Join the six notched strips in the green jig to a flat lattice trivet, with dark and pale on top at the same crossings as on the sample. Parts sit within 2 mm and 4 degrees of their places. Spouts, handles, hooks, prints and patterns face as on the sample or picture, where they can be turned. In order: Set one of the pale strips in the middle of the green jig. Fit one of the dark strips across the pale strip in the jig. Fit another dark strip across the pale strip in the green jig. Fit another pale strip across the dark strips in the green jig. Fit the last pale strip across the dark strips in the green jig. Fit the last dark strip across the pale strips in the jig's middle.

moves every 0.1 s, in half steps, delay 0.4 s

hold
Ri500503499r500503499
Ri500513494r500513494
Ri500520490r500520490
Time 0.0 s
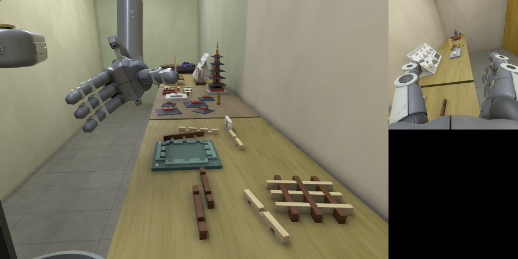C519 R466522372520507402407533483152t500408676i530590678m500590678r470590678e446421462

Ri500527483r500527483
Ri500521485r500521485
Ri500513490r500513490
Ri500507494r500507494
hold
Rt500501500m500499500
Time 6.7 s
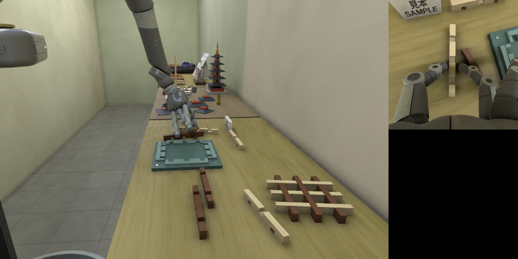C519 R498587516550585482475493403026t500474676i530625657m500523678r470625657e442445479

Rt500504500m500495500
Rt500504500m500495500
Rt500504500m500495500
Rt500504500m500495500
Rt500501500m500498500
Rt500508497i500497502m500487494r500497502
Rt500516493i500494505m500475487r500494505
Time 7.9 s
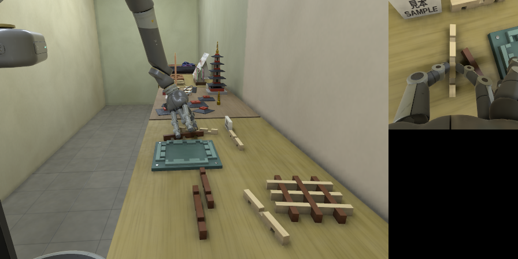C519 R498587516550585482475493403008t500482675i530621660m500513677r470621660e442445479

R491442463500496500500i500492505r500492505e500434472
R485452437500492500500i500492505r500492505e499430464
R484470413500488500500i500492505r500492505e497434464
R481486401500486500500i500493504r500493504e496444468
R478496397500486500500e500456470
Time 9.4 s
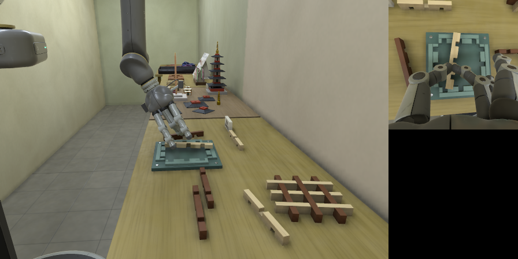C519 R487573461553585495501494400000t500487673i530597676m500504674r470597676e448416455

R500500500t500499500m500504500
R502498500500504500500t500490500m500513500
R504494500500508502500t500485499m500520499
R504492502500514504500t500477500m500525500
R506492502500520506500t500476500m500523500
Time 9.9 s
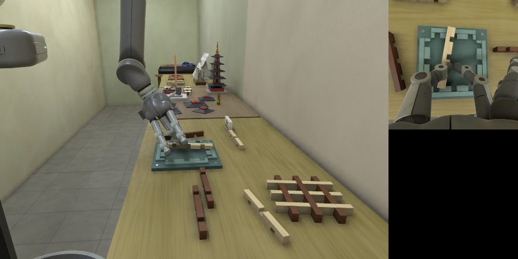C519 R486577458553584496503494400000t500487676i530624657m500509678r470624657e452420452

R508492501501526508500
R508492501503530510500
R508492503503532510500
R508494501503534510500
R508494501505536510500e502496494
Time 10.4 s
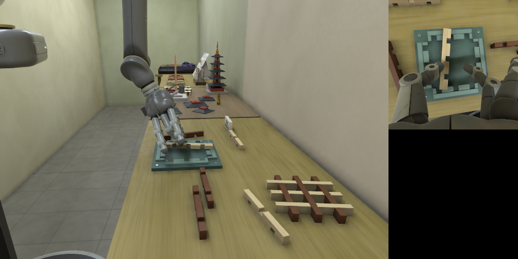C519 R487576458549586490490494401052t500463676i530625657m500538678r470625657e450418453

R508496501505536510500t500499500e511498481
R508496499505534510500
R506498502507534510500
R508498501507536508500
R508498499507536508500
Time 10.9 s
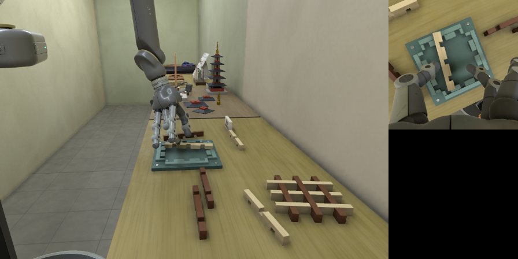C519 R489574458536591479459496409063t500456676i530625657m500542678r470625657e448415454

R508498499509534507500
R508498499509534507500
R508498499509534507500
R506500500510534505500
R506500498510534505500
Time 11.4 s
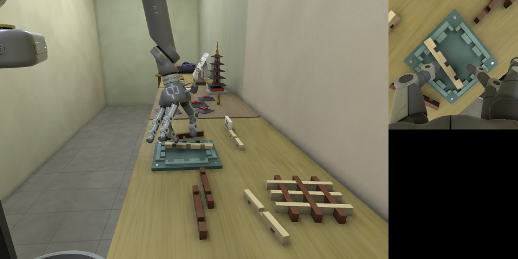C519 R491573458521594475431496428063t500456676i530625657m500542678r470625657e453416446

R506498498510534505500
R508498499510534503500
R508500499510536503500
R506500500510532501500
R504500498508528501500
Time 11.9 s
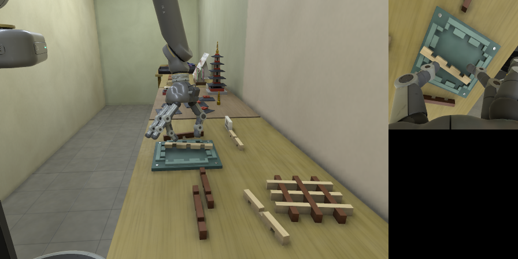C519 R492573458508597479411497454063t500456676i530625657m500542678r470625657e458419436

R504498498508524501500
R502500500506520502500
R502500500504514500500
R502500500504508500500
R500500500502504500500
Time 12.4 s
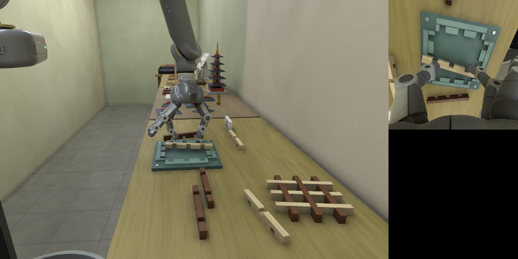C519 R493573458500599486401498484063t500456676i530625657m500542678r470625657e461420428

R500500500500502500500
hold
hold
hold
Rt500497500m500503500
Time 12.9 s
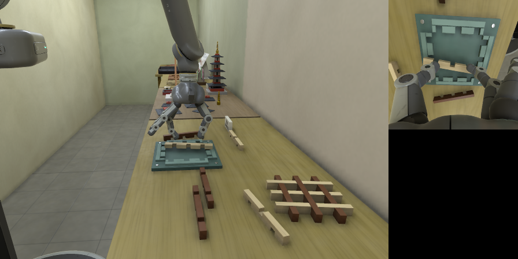C519 R494573458499599490400498494063t500456676i530625657m500542678r470625657e461420425

Rt500481502i500499501m500519502r500499501
Rt500456497i500497502m500545497r500497502
Rt500440487i500495503m500559489r500495503
Rt500443479i500495502m500546486r500495502
Rm500530485
Rm500518489
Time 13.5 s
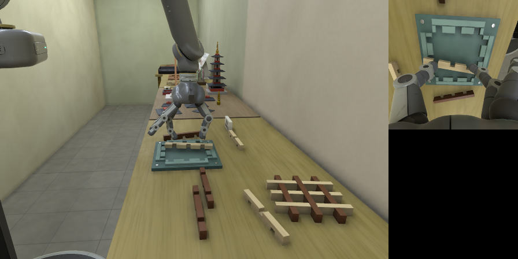C519 R494573458499599489400498494085t500446678i530624657m500554680r470624657e461420426

Rt500492494
hold
hold
Rt500498498
R500502500t500507506i500494503m500494503r500494503
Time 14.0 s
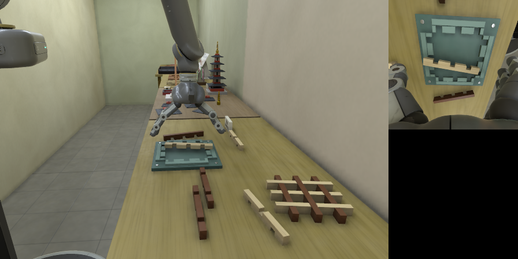C519 R494573458499599489400498494152t500383659i530618660m500615662r470618660e461420426

R500512498t500507506
R498522498t500507506i500494503m500495503r500494503
R498530500t500506505i500495504m500495504r500495504
R500534500t500504503i500495504m500495504r500495504
R500530500
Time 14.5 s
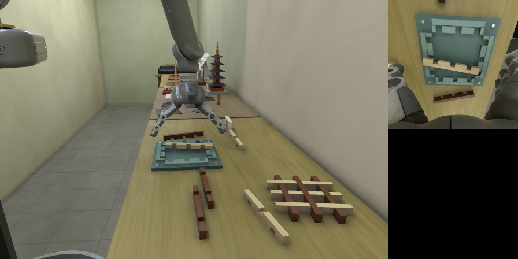C519 R494573458499599489400498494152t500383659i530615662m500615662r470615662e461420426

R500522500
R500514498
R500508500502502500500
hold
R500500500500500500500
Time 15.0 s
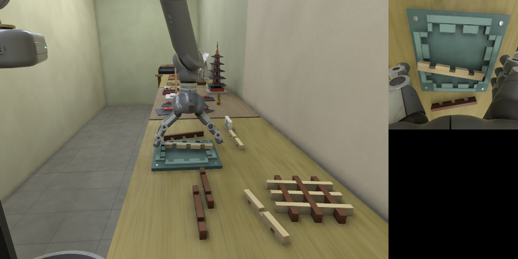C519 R494581458499599489400498494152t500390664i530608667m500608667r470608667e464426428

hold
hold
Rt500505504i500494504m500493505r500494504
Rt500511508i500488508m500487509r500488508
Rt500512508i500488508m500487508r500488508
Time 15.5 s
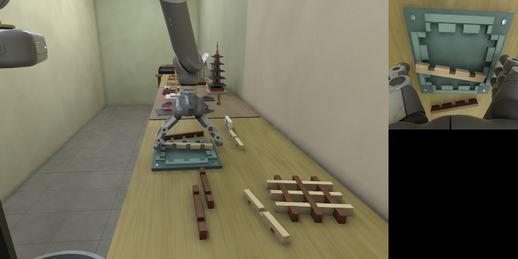C519 R494583458499599490400498494152t500390664i530607667m500608667r470607667e465428428

Rt500513508i500489507m500494504r500489507
Rt500505503i500496502m500494503r500496502
Rt500500501i500496502r500496502
Rt500504502r500497501
Rt500515506i500494502m500493502r500492503
Rt500523508i500491503m500490503r500489504
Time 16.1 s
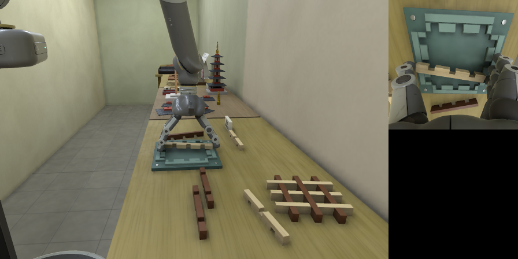C519 R494583458499599490400498494152t500401672i530595676m500595675r470595675e465428428

Rt500514505i500495502m500494502r500489504
Ri500495502m500496502r500486506
Rt500506503i500499501m500499501r500485507
Rt500505502i500501500m500501500r500486506
R500500498t500501501i500504499m500504499r500488505
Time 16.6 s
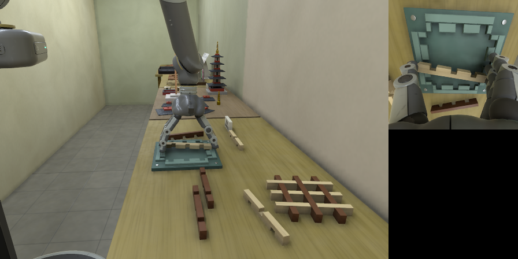C519 R494583458499599490400499494152t500407675i530587678m500586679r470597675e464427428

R500492498496500500500t500501501i500504499m500505499r500490505
R500484500490498501500t500501500i500504499m500504499r500491504
R500482500484498501500t500502501r500493503
R500486500478498502500i500502499m500501499r500495502
R500490498472496500500
R500492496470496500500t500503501
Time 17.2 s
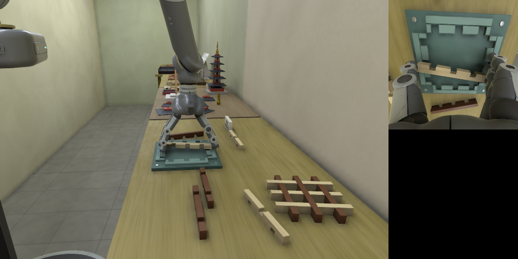C519 R494582458499599488400498494152t500404674i530588679m500588679r470595676e464427429

R500492498468496500500m500501500
R498494498466496501500r500496502
R498498496464496501500
R498498496464496501500
R498500498464496499500
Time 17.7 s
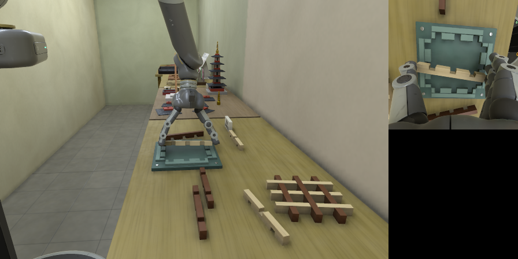C519 R494578457499594465400496492152t500403673i530590678m500589678r470594677e461428441

R500500496464494499500
R498500496466494501500
R500500496466496501500
R500502494464496499500
R498504496464496499500
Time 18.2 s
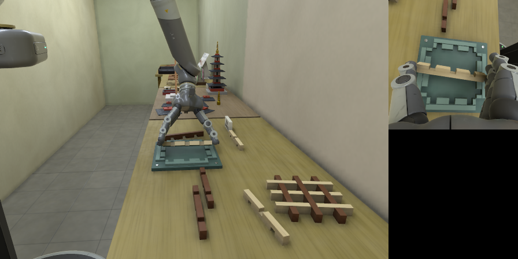C519 R493577455500577436401492490152t500403673i530590678m500590678r470595677e456439459

R498506496466494499500
R498508494466494499500
R498508494468496500500
R498510496472496500500
R500512496478496500500
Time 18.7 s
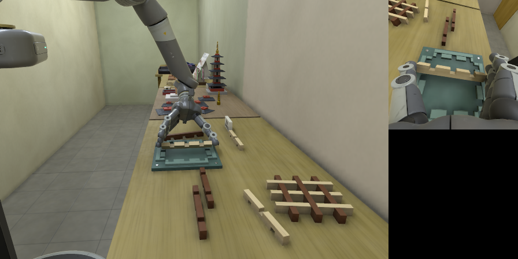C519 R493577454503552415401488489152t500403673i530590678m500590678r470595677e449457474

R500512494484498499500
R500512496488498499500
R498512498492498499500
R498508500
R500504500
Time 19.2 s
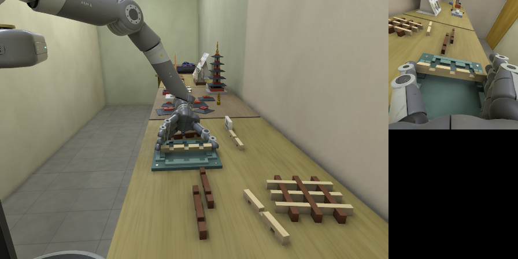C519 R493579452506529405402485489152t500403673i530590678m500590678r470595677e441479481

R502504498
hold
hold
Rt500502501r500497501
Rt500501501r500498501
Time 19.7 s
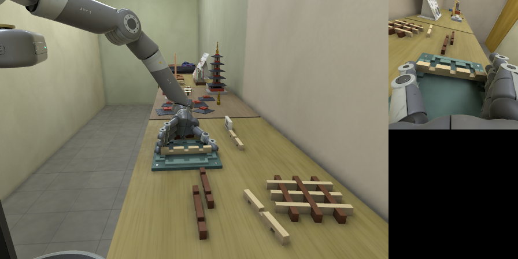C519 R492581452507524403402485489152t500403673i530590678m500590678r470595677e439486481

Rt500499500r500501500
Rt500498499i500502499m500502499r500502499
Rt500497498i500504498m500504498r500503498
Rt500496497i500505497m500505497r500504497
Rt500492494i500510493m500510493r500508494
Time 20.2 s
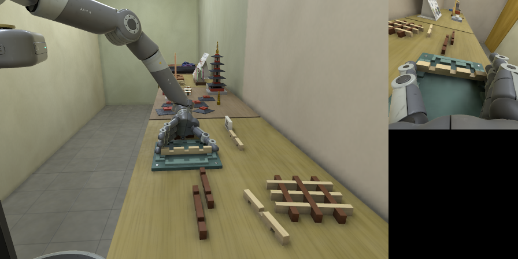C519 R493581452507524403402485489152t500402673i530590678m500590678r470595676e439487481

Rt500486489i500517488m500513491r500512491
Rt500489492m500515490r500511491
hold
hold
Rm500502498r500501499
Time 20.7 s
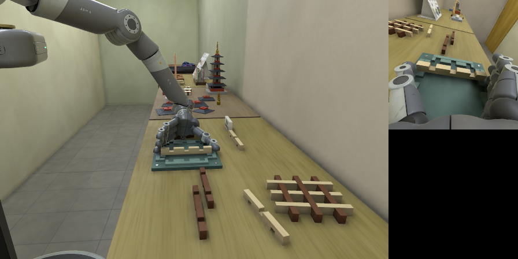C519 R493581452507524403402486489152t500397669i530598673m500598674r470602672e439486481

hold
R500494500
R500488500502500500500
R500482500506500502500
R498474498508500501500
R498468500510500501500
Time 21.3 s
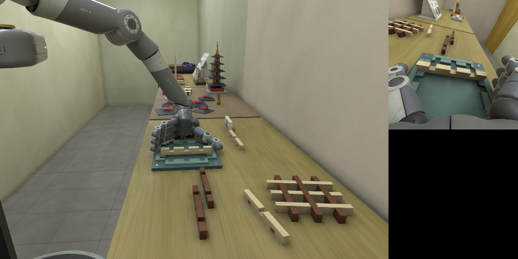C519 R493581452507524403402486489152t500387662i530610665m500610665r470611664e439486481

R500464500512502501500
R500466498510502501500
R500472498508500501500
R500482500506500500500
R500486500504500500500e509476491
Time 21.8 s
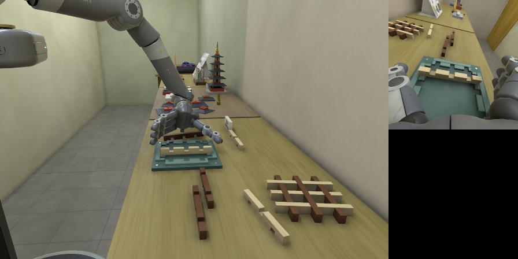C519 R492574452508531405402486487152t500387662i530610664m500610665r470611664e441475482

R500492500
hold
R500500500
hold
hold
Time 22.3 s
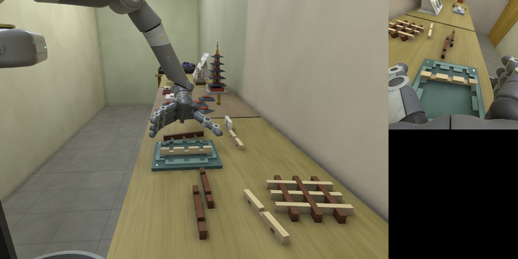C519 R492568452507537407402486487152t500387662i530610664m500610665r470611664e443462480

hold
Rt500504503i500503499m500496503r500503499
Rt500511508i500508496m500490508r500508497
Rt500517511i500510495m500484511r500510496
Rt500517511i500510494m500484510r500510494
hold
Ri500503498
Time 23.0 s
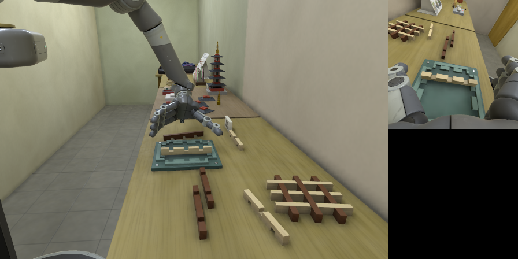C519 R493568452507537407402486487152t500388663i530611664m500610665r470611664e443461480

Rr500502498
Rm500499501
R500498500502500500500t500506500m500493500r500502498
R500498500504496500500t500512500m500487500
R500496498504490500500t500511500m500488500
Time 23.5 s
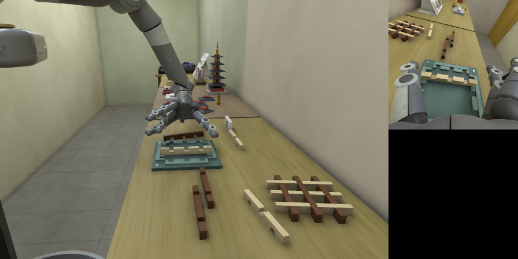C519 R493568452507537407402486487152t500406675i530625657m500591677r470623659e443461480

R500494498506484502500t500510500m500488500
R500492500508480501500t500508499m500488500
R498490498510476501500t500507499m500488500
R498490498512472503500t500506500m500488500
R500490498514468503500t500507500m500488500
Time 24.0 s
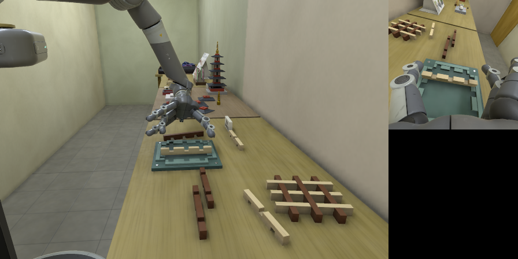C519 R493568451511539409402487483138t500418676i530625657m500579678r470622660e443458480

R500490496514468503500t500508500m500488500
R500490496512468505500t500509500m500488500
R500490498513468507500t500509500m500488500
R500490496513468507500t500509500m500488500
R500490496513468507500t500510500m500488500
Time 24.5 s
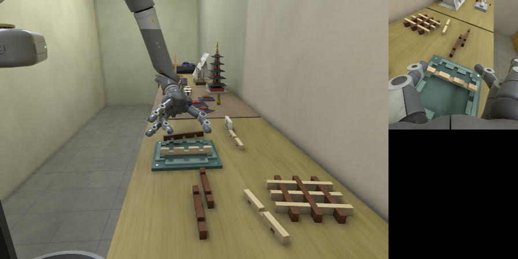C519 R493566451532548419410488458109t500428676i530625657m500560678r470622660e441443479

R502492496511468509500t500510500m500488500
R502492496511468509500t500510500m500488500
R502494496511468509500t500509500m500488500
R502494496509468511500t500511500m500489500e500464472
R502496496509468511500t500512500m500495500
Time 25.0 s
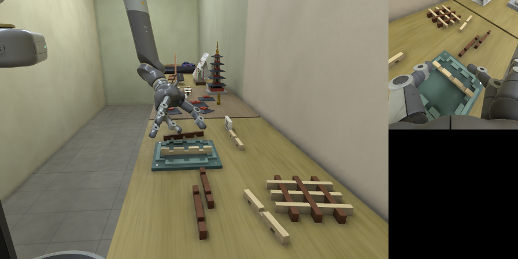C519 R494564451552560439429490431079t500440676i530625657m500542678r470622660e437427476

R502498494509468511500t500512500m500496500
R502498494507468512500t500512500
R504500496505468512500t500513500
R504504496505468514500
R504506496505470514500t500506498i500497503m500489497r500501499
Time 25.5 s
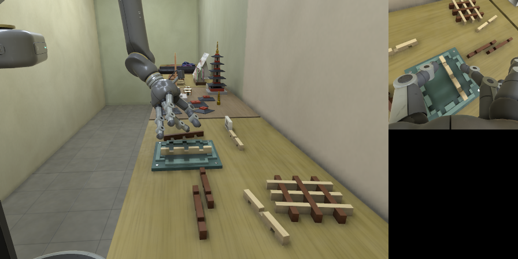C519 R494562450561570462455491411048t500455676i530625657m500526678r470622660e436417470

R502510496505472512500t500505500i500500501m500499500r500503497
R504514498505474512500t500507498i500498501m500493498r500502498
R504518498503478510500t500503500i500501499m500505501r500505496
R502522498502484506500i500502498
R500522500502490504500r500503497
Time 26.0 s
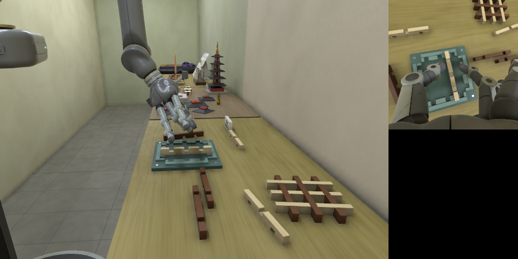C519 R495563450560579485485492401028t500470676i530624657m500522678r470621660e440411460

R502518500
R500512500500498502500
hold
R500500500
hold
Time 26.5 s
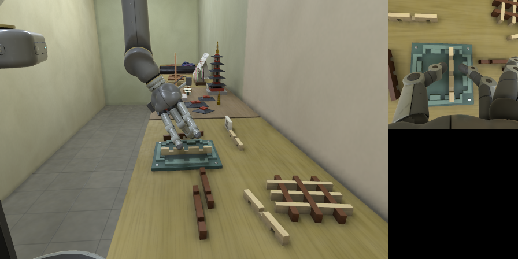C519 R495569449555583497503494400025t500474675i530622659m500523678r470624657e447412451

hold
R502508500
R502516500
R500522500500500498500
R500526500
R500528500e520528497
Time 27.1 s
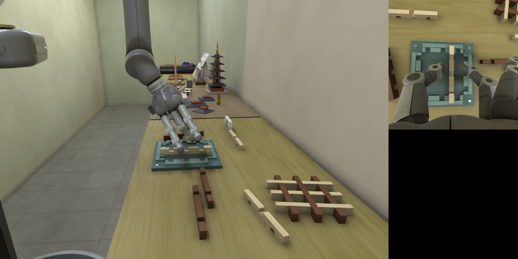C519 R495570449554584498504494400026t500474675i530623659m500523678r470624657e448414451

R500528500e523526488
R502524498e519522489
R500518498e514518493
R498512500e510512493
R500506500e506506496
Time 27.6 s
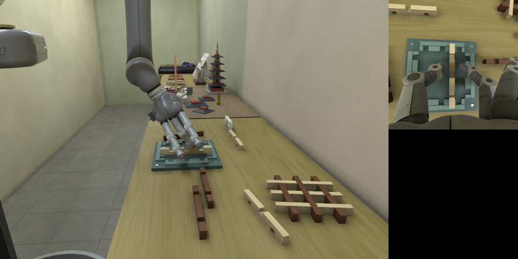C519 R496576450555583497504494400026t500474675i530623659m500523678r470624657e452420452

Re502502498
R500500500
hold
hold
Rt500504500i500502498m500496500
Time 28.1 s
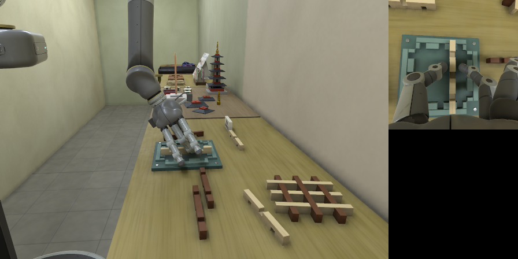C519 R496581449555583497504494400026t500474675i530623659m500523678r470624657e455424450

hold
Rt500504500m500496500
Rt500504500m500496500
Rt500504500m500496500
Rt500504500m500496500
Rt500504500m500496500
Rt500499500m500499500
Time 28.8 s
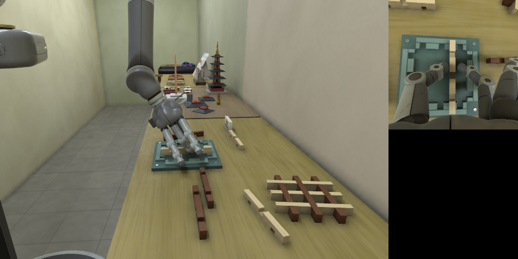C519 R496581449555583497504494400019t500478675i530622660m500520678r470624657e455424450

Rt500507497i500501499m500487495r500497503
Rt500515493i500498502m500475488r500493506
Rt500521490i500494505m500468483r500493506
Ri500492506m500470484r500492506
R500496504t500521491i500491506m500469484r500492506
R499488508i500493505r500492506
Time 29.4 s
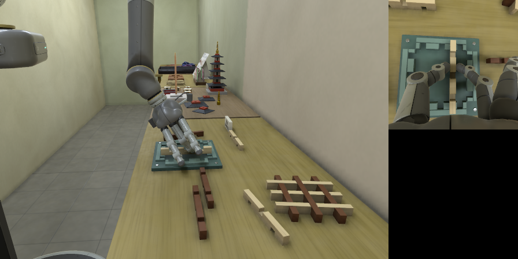C519 R496581449555583497504494400010t500481675i530621660m500515678r470624657e455424450

R497484518i500492505r500492505
R496490532i500492505r500492505
R497500534500502502500m500469483r500493504
R496506524i500495503r500493504
R499508512
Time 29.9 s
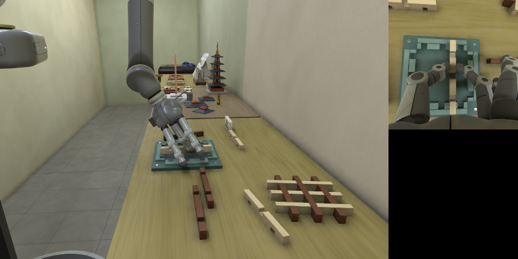C519 R496580450555583498504494400007t500483675i530611668m500514677r470612667e455423450

R500506504i500497501r500495502
R500504500
Ri500498501r500496501
Ri500496502r500496501
hold
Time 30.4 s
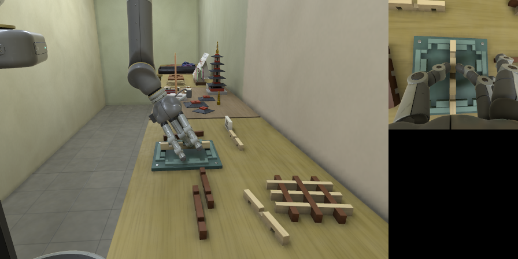C519 R495580457554584497503494400007t500483675i530601674m500514677r470601674e452423455

hold
Ri500513492r500511494
Ri500513493r500513493
Ri500513492r500513493
Ri500513491r500513492
